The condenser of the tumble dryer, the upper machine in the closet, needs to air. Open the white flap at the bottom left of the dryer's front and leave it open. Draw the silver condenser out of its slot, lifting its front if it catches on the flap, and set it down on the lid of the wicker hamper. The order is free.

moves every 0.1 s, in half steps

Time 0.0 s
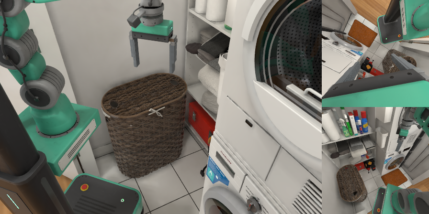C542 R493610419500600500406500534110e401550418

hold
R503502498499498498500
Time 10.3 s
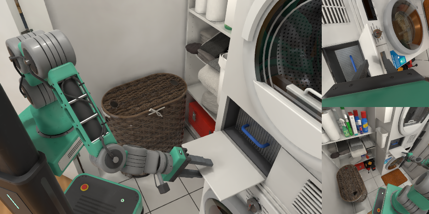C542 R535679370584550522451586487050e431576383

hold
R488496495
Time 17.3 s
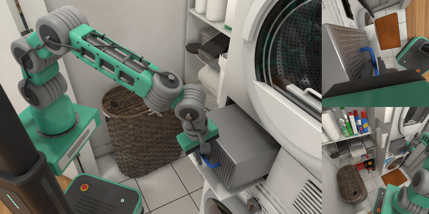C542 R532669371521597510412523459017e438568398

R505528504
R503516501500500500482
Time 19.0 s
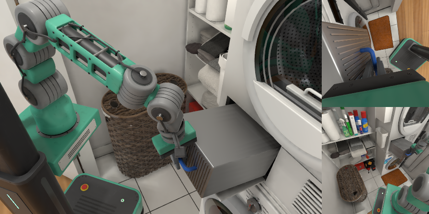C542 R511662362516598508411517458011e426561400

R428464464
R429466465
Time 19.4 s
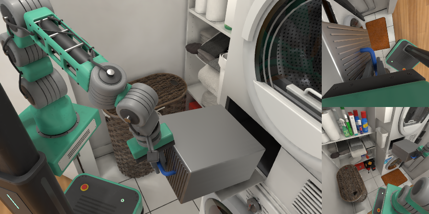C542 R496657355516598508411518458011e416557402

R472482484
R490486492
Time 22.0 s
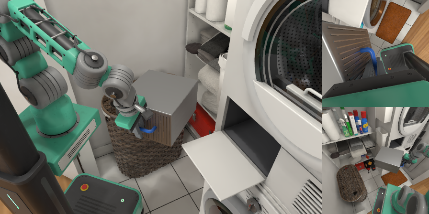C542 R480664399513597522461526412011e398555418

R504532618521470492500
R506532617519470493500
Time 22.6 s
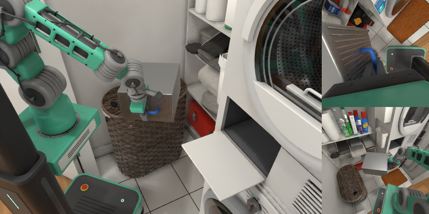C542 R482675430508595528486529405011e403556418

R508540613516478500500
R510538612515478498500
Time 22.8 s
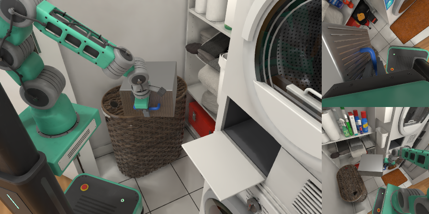C542 R483681444506596529495529404011e409557418

R507538612516478500500
R509538611516478500500
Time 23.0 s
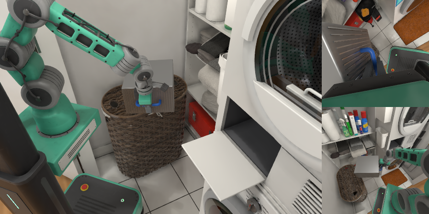C542 R484685452504596529500529404011e414559420

R508540613516476500500
R509540611516478500500
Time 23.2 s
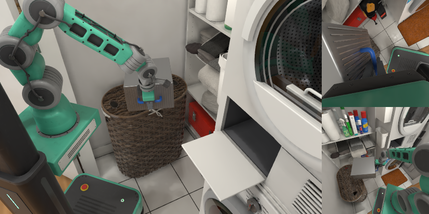C542 R485690466501596529509529405011e421562424

R510540612516478500500
R510538612517478502500
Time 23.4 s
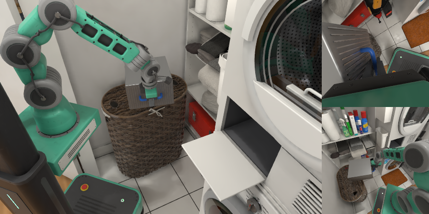C542 R486695477499596529517529406011e427565429

R510540612515478503500
R509538611515478503500
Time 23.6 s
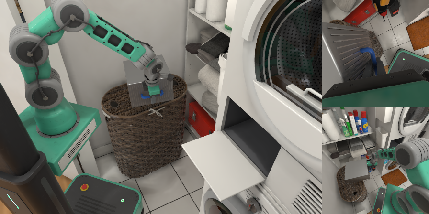C542 R487700488496596529524529407011e433569435

R509538611515478503500
R511538610515480503500
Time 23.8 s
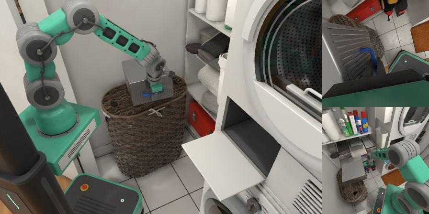C542 R488705499494596528531528409011e438575441

R512540611514480504500
R509542606514482504500
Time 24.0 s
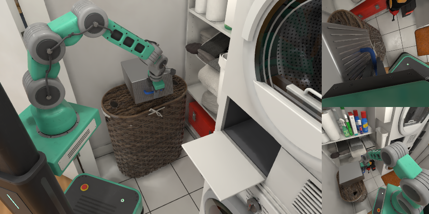C542 R489710510492596527537528412011e442581448

R504542595516482504500
R500548574517488506500
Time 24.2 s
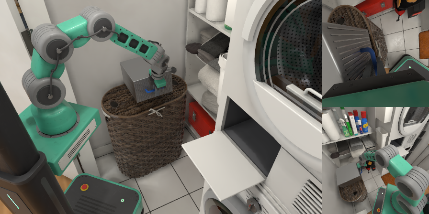C542 R489715519490596527543528414011e445588454

R496554556520494507500
R489558541518498508500
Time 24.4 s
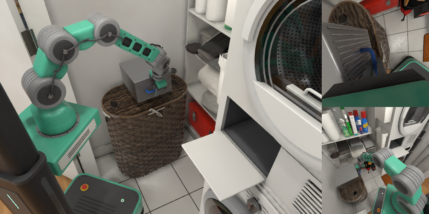C542 R489721525489595529545531416011e447594458

R489554532518498508500
R489546525
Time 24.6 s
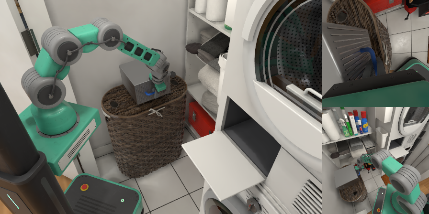C542 R487727529487594531546533417011e449599460

R493532516516500507500
R494512510
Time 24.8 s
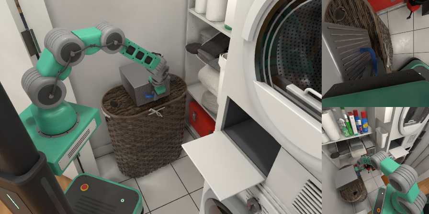C542 R487732530487594532545534418011e450603461

R499500505
hold
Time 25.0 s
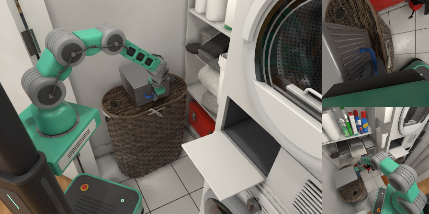C542 R486733531487593533545536418011e450604461

R501492502512500509500
R498490501514500513500
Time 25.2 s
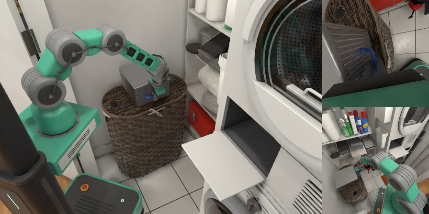C542 R486733531486593534545536419011e451604461

R500492500
R499494498510502508500
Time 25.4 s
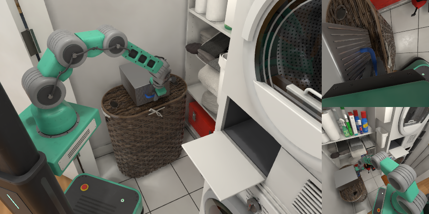C542 R487733531483592536544539419011e452606460

hold
hold
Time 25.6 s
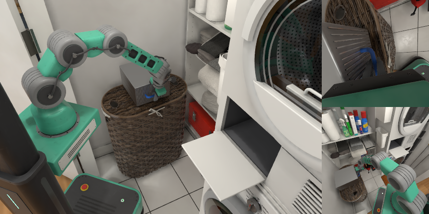C542 R486733531483592535543539419011e452606460

R500494500511500507500
hold
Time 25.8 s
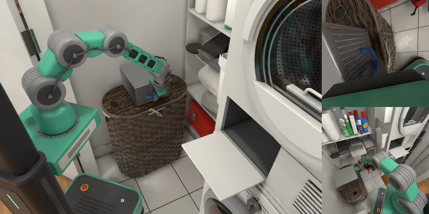C542 R486733531482592535543540419011e452606460

R500496500507500505500
R500500500501500502500
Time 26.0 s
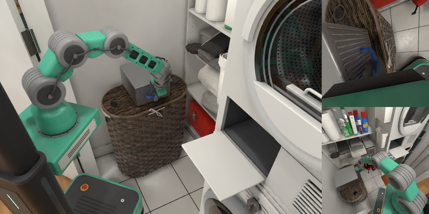C542 R487733530482592535543539419011e452606460

R500504500498500501500
R502506499499500498500
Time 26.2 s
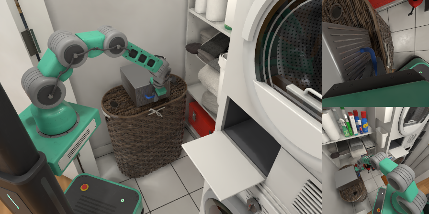C542 R487734530484594530544534417011e451607462

R502504496501500497500
R500504496499500498500
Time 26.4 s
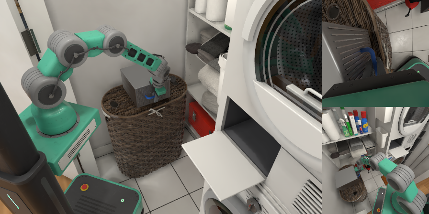C542 R487735530485595528544532416011e451607463

R501508495495500496500
R501510495491498493500
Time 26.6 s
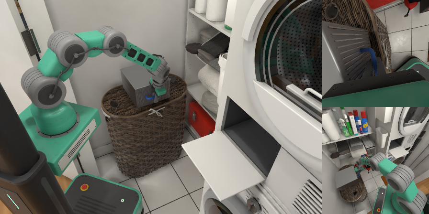C542 R487736530486595527544531416011e450607463

R501512495489498493500
R500512496
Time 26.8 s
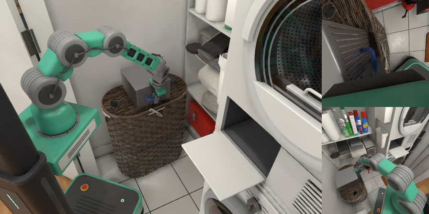C542 R487737529488596524545526415011e450608465

R498514497
R500494500510500506500
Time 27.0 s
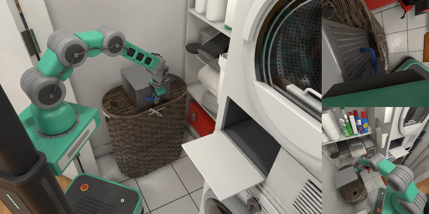C542 R488737529489597523545525414011e449608465

hold
hold
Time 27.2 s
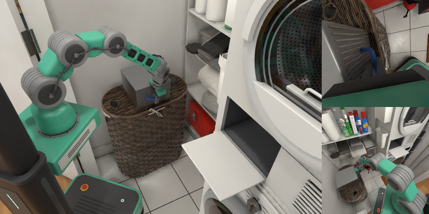C542 R488737530487595527545530416011e451608463

hold
hold
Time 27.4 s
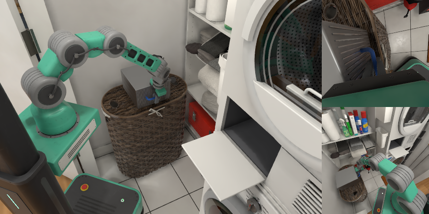C542 R488737530487595527544530416011e451608463

hold
R500494500509500504500
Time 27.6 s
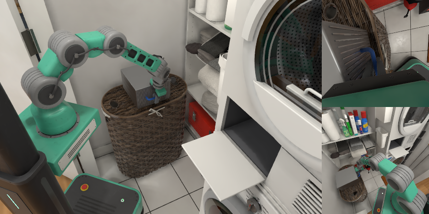C542 R488737530486595527544530416011e451608463

hold
R501494497
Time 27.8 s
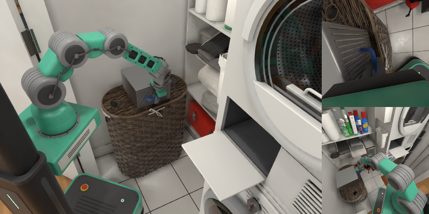C542 R488737529485594529544533416011e452608462

hold
hold
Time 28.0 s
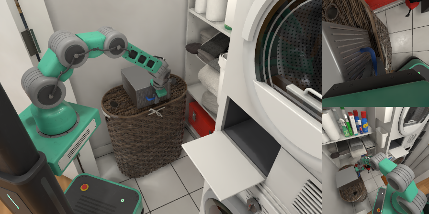C542 R488737529485594529544533416011e452608462

hold
R499494498509500504500
hold
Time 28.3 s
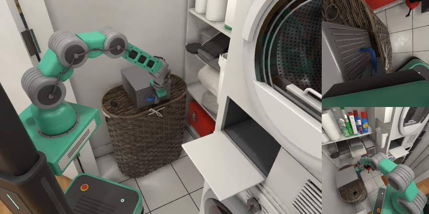C542 R488737529485594530544533416011e452608462

hold
R501492502
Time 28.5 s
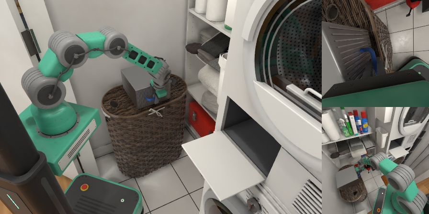C542 R488737529485594530543534417011e452608462

hold
hold
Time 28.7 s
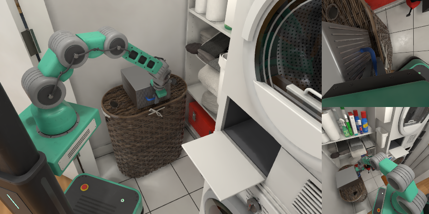C542 R488736529485594530544534417011e452608462

hold
hold
R499500503497500499510
